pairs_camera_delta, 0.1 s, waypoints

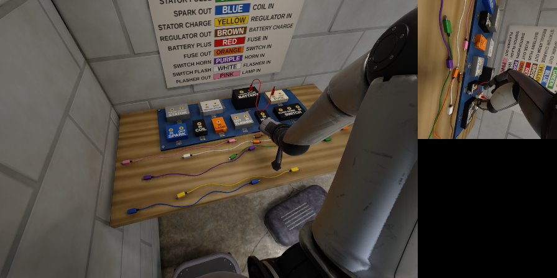R 228 -25 629, 50 8 86, -68 -58 45, 15, tips 13 20 105, 13 59 105, 5 36 62, -9 34 55. Base. Head -14 52. Camera 613, 0 -62 -78

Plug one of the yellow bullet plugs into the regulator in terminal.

position x=+49 y=+48 z=-9 rotation rx=-1.5 ry=+6.9 rz=+10.4 grip=+1 thumb thumb_x=+0 thumb_y=+0 thumb_z=+0 index index_x=+0 index_y=+0 index_z=+0 middle middle_x=+0 middle_y=+0 middle_z=+0 ring ring_x=+0 ring_y=+0 ring_z=-1 | base forward=+0 left=+0 turn_left=+0.0
